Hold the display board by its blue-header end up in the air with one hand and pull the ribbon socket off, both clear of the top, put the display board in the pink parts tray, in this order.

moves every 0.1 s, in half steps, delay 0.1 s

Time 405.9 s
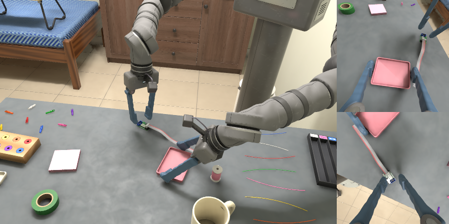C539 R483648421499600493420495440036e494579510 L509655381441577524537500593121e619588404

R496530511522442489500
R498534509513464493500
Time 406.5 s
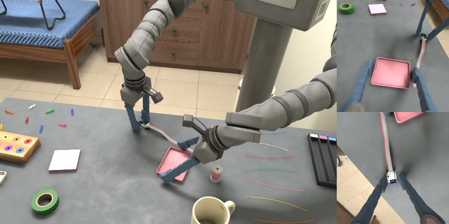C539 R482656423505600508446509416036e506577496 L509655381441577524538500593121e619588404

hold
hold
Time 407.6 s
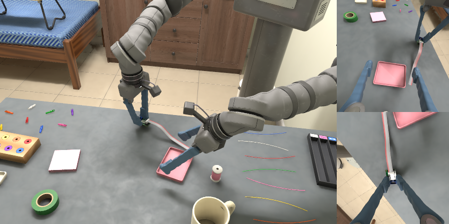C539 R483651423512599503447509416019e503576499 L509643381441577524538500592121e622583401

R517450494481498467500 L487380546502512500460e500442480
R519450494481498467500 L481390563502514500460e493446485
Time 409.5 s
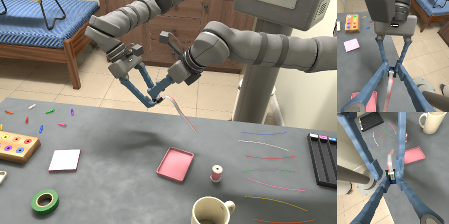C539 R494630419558578476453508412019e495578509 L495619419446577534553499585030e613573401

L500526498502502498500
L500516500
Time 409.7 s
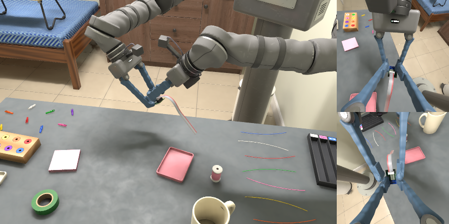C539 R494630419558578476453508412019e495578509 L494621419447577535554499584030e613573402

L500508500
hold
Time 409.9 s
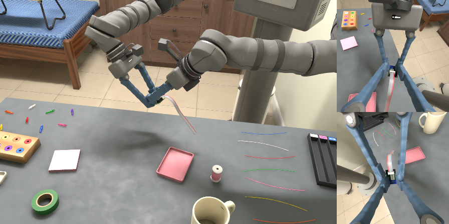C539 R494630419558578476453508412019e495578509 L495622419447577535554498584030e612574402

L500500500500500500470
hold
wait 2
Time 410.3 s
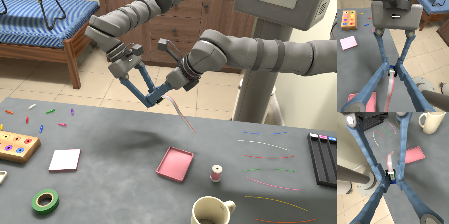C539 R494630419558578476453508412019e495578509 L495622419447577535554498584030e612574402

hold
hold
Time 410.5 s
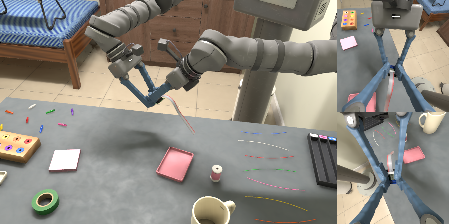C539 R494630419558578476453508412019e495578509 L495622419447577535554498584016e612574402

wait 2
L498498500498502500500
L498496502497504503500
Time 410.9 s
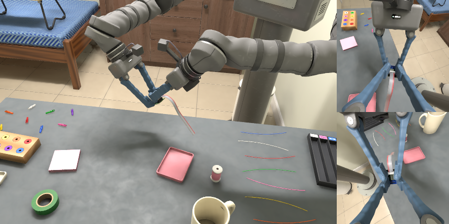C539 R494630419558578476453508412019e495578509 L495622419447577535554498584015e612574402

L498496502489510506500
L499496504488512509500
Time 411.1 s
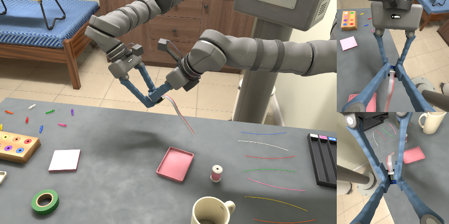C539 R494630419558578476453508412019e495578509 L494622419447577535555499584015e612574402

L498496502497504503500
L496496501509492494500
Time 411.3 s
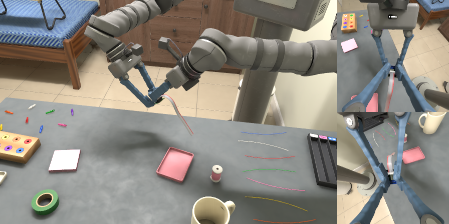C539 R494630419558578476453508412019e495578509 L494622419447577534557504582015e613574402

L495496497520482488500
L495496497521480485500
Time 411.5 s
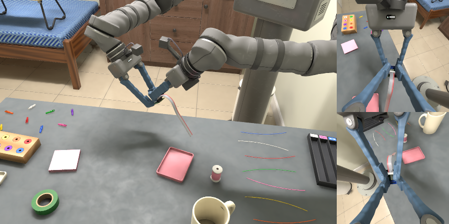C539 R494629419558578476453508412019e495578509 L494622419447577535557502582015e612574402

L498496498509490494500
L498496502493506506500
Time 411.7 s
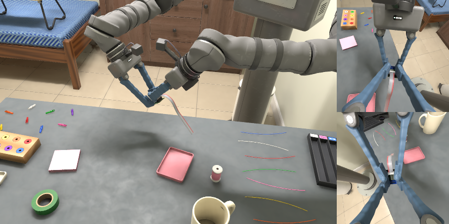C539 R494629419558578476453508412019e495578509 L494622419448577537551493586015e611573403

L501496506480516512500
L501496506481520514500
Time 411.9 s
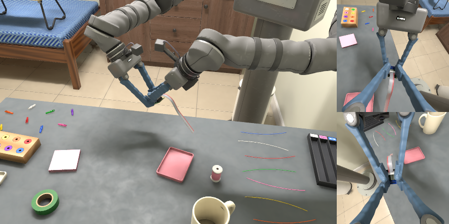C539 R494629419558578476453508412019e495578509 L494621419448577536553496585015e612574402

L499496504493508506500
L494494501505496497500
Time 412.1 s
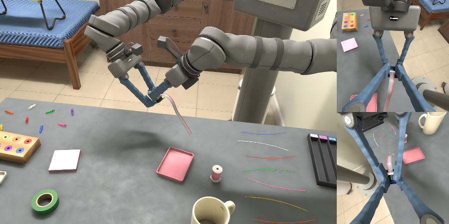C539 R494629419558578476453508412019e495578509 L494621419447578534556502583015e612574402

L494494499511490494500
L496496501
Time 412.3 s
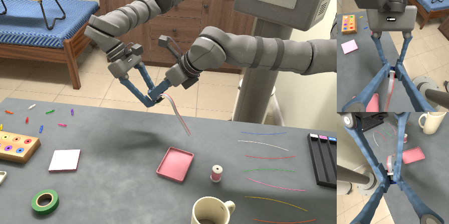C539 R494629419558578476453508412019e495578509 L494621419447577535557502582015e612574402

hold
hold
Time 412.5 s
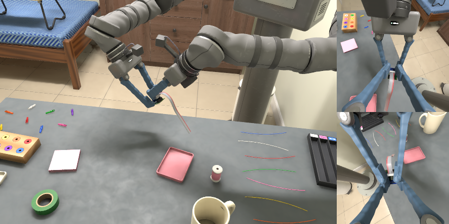C539 R494630419558578476453508412019e495578509 L493620419447577535554499584015e611573403

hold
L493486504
